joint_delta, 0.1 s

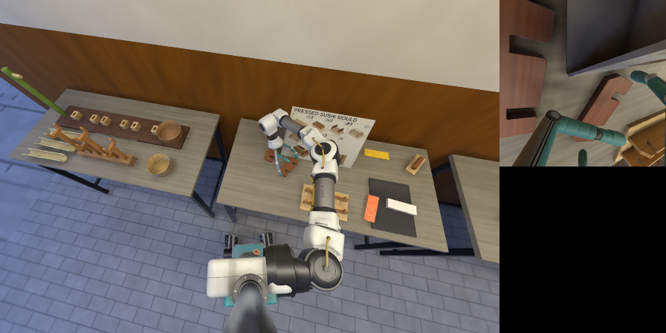R joints 93 20 -120 52 -80 98 -15, 572 -235 2, -38 -37 -85, -60 -59 53, 142, tips 0 53 154, 76 44 200, -79 46 199. Torso joints 335. Base. Camera 82 -9 1018, 43 -2 -90, -5 -100 0

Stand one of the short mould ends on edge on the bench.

R495498500496499495499500t500500501i500500500m500500500 B500500500
